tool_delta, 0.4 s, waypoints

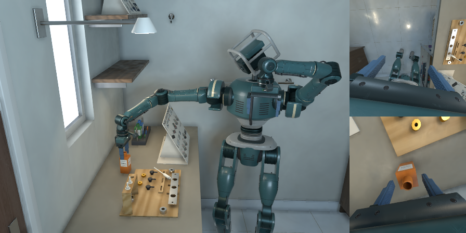R -298 770 1518, 0 100 0, -19 0 -98, 70. L 382 422 1224, 0 100 0, -95 0 33, 110. Base. Camera 1683, 0 34 94, 100 1 0

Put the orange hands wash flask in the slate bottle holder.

R500499524499500500460 L500500500 B500500500
